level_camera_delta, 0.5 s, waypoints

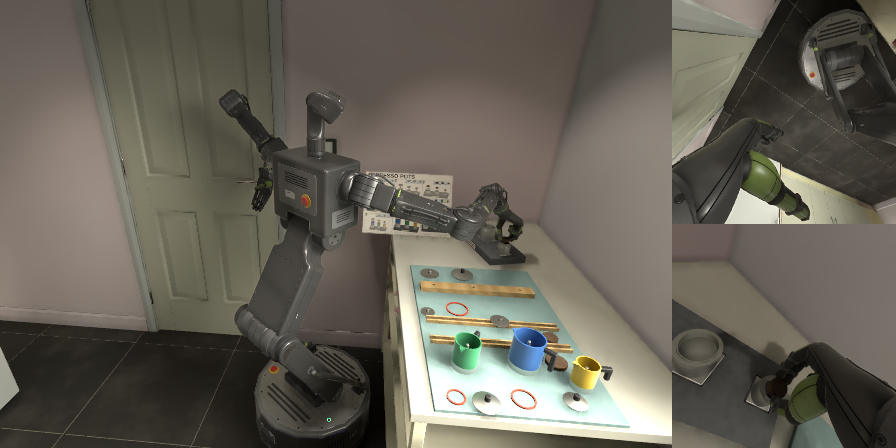R 685 687 1380, 0 100 1, 100 0 10, 24, tips 15 27 124, 24 67 125, 6 65 125, -10 42 59, -22 41 53. L -326 623 1584, -37 30 -88, 3 -94 -33, 96, tips 15 12 123, 21 -106 124, 4 -106 125, -13 -107 122, -28 -104 102. Base. Camera 785, 1 42 91, 100 -2 0

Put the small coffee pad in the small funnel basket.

R500510499500500500485t500504499i500497499m500498499r500501499l501500500 L500500500 B500500500
